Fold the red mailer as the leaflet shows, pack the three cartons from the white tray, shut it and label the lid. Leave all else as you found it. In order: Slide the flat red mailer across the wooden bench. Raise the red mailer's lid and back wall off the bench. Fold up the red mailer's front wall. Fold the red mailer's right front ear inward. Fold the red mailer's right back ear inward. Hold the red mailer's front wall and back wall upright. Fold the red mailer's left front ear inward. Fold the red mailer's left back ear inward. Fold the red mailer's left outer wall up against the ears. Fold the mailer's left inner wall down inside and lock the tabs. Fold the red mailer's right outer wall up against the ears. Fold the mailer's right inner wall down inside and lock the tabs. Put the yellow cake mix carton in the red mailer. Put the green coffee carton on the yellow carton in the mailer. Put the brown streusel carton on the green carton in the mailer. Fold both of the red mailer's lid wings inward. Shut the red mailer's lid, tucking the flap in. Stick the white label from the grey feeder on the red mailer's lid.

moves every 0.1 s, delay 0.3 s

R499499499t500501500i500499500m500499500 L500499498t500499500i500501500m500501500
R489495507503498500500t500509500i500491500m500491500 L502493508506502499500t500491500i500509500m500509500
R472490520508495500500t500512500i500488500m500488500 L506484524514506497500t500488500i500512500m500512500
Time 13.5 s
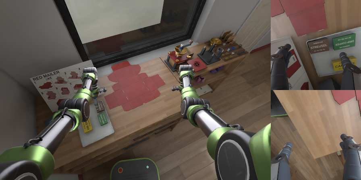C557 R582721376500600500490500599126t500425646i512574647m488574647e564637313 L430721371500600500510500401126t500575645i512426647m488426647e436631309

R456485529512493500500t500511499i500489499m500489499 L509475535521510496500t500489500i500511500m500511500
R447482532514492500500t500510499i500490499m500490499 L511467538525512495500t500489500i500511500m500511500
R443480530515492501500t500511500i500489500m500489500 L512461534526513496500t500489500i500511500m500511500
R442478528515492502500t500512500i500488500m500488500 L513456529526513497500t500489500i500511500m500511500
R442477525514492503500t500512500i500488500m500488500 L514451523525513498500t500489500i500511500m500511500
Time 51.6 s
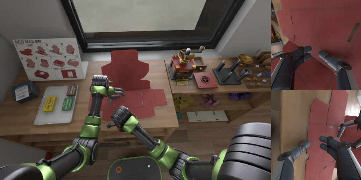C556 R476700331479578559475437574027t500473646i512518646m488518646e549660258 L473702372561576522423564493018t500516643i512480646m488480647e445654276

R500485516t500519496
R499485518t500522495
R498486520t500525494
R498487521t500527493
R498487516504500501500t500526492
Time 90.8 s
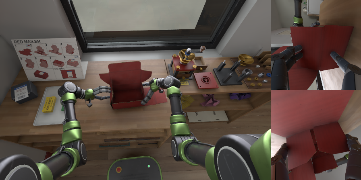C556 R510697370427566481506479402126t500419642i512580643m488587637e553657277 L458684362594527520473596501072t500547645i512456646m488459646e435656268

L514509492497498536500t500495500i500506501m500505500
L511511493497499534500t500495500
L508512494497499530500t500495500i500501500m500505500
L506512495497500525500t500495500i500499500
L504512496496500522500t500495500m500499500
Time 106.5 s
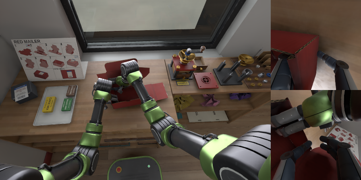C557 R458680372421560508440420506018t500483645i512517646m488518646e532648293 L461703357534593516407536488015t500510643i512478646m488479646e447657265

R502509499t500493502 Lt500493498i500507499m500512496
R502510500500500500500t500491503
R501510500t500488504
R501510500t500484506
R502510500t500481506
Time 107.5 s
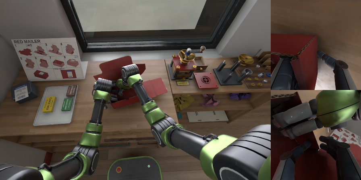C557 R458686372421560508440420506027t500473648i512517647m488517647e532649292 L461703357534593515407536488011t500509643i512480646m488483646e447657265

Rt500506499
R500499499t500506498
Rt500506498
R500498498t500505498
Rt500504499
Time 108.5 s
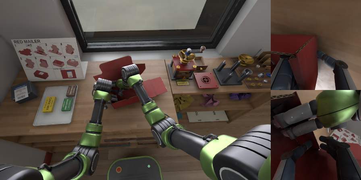C557 R459685371421560508440420506018t500483645i512517647m488517647e533649292 L461703357534593516407536488010t500509644i512480646m488483645e446657265

R502487499
R501479499t500500501
R499476499
R495482498500496500500t500499501
R492490497500492500500t500499500 L500499498
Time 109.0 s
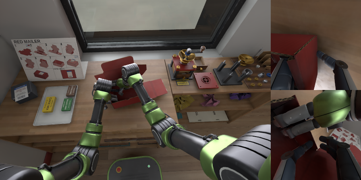C557 R459681371421560508440420506017t500483645i512517647m488517647e532649292 L461703357534593516407536488010t500509643i512480646m488483646e446657265

R488498496500489500500t500499500
R486502496500489500500
R489502497
hold
hold
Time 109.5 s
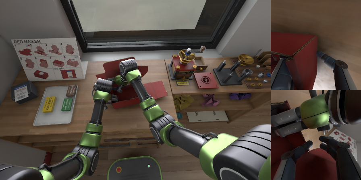C557 R455678370420560499440420500018t500482646i512517647m488517647e530646296 L461703357534593516407536488010t500509643i512480646m488482646e446657265

hold
R504502500500502500500 Li500507498m500509497
R506505501500504500500
R507507501500504500500
R506508500500503500500
R505508500t500499500
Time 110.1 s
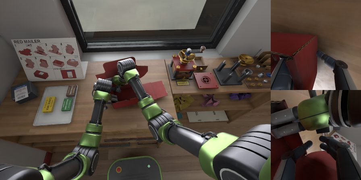C557 R454679370420560498440420499018t500482646i512517647m488517647e530646296 L461703357534593516407536488010t500509643i512481646m488482646e447657265

R505508500
R505508500t500494502
R506508500t500491503
Rt500489504
Rt500486504
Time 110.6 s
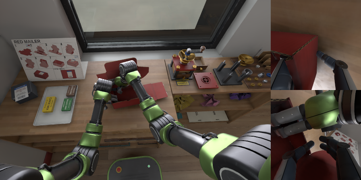C556 R456681371420560501440420501011t500489643i512517647m488517647e531647295 L461703357534593516407536488010t500509643i512481646m488482646e446657266

Rt500483505
Rt500481505 L500499500
Rt500479505
Rt500478506 Lt500490496i500508497m500511496
R503504500t500477506 Lt500482491i500515494m500517493
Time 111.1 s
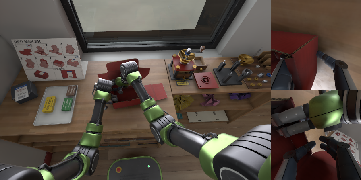C556 R457682371420560501440420501009t500491642i512517647m488517647e531647295 L461703357533593516407535488010t500509644i512481646m488483646e447657266

R503503501t500476506 Lt500479489i500516493m500518492
Rt500475505 Lt500478488m500517492
R503504500t500474505 Li500513495m500517493
hold
Rt500475504
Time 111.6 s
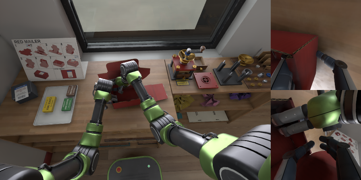C556 R457681371420560501440420501014t500486644i512517647m488517647e531647296 L461703357533593516407535488004t500507643i512485644m488487645e447657266

Rt500475504
Rt500474504
hold
Rt500474503
Rt500474503
Rt500474503
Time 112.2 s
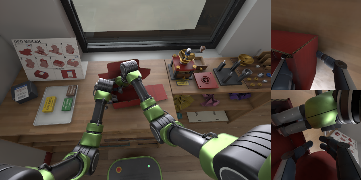C556 R457680371420560501440420501016t500484645i512517647m488517647e531647296 L461704357532593516407534488004t500507643i512486644m488487645e447657266

Rt500474503
hold
Rt500474504
hold
R504509500t500473504
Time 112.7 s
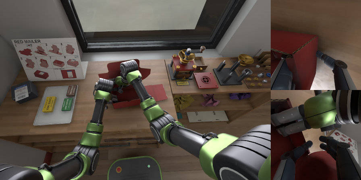C556 R457680371420560501440420501018t500483645i512517647m488517647e531647296 L461704357532594516407534488004t500507643i512486644m488487645e447657266

R505511500
R505513500 L500498500500501497500
R505514500
R505515500
R504515500t500471504
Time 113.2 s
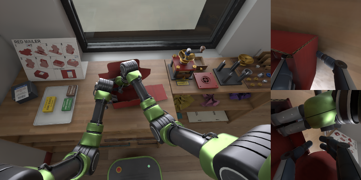C556 R457680372420560501440420501017t500483645i512517647m488517647e531647296 L461704358532594516407534488004t500507643i512486644m488487645e447657267

hold
Rt500468505
hold
Rt500467505
Rt500466504
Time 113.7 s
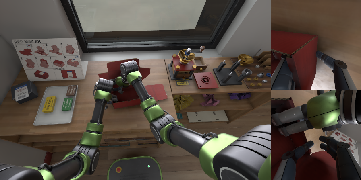C556 R457681372420560501440420500015t500486644i512517647m488517647e531647296 L461704358532594515407534488004t500507643i512485645m488486646e447656267

Rt500465504
R504507500t500464504
R503503499
R501503499500502500500 L497497498500502497500
R500505498500503500500 L494497498501503497500
R499507497500504500500 L492497497501504497500i500513495m500518491
R498508496500504499500 L492497496500504498500
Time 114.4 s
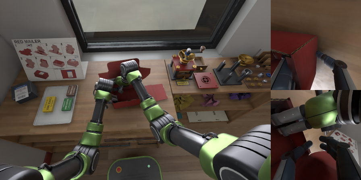C556 R457680372420560501440420501021t500480646i512517647m488517647e531647296 L461704357532594515407534488004t500507643i512485645m488486646e447656267

R498509496500504499500t500473503 L491497496500504498500
R497509496499504499500t500474503 L491497496500504498500t500485492i500509496m500515493
R498509496499503500500t500475503 L494495496t500495498i500503499m500505498
Rt500477502 L498494497t500501500i500499500m500499500
Rt500479502 L501493497500501498500t500502500i500498500m500499500
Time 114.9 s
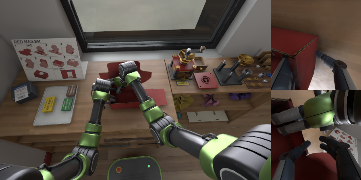C556 R455679371420560507440420504024t500476647i512517647m488517647e530648294 L457704356533593513406534495004t500506643i512486645m488485646e446657265

R500508498t500480502 L502494499t500503500i500497500m500498500
R499499498499501500500t500482502 L502497500t500503500i500496500m500497500
R500488498t500478501i500505500m500504500 L502498500t500510501i500495501m500496500
R509482499499499500500t500470498i500513500m500513500 Lt500513501i500497501
R523479500500496499500t500472496i500515500m500515500 L501498499t500509501i500499501
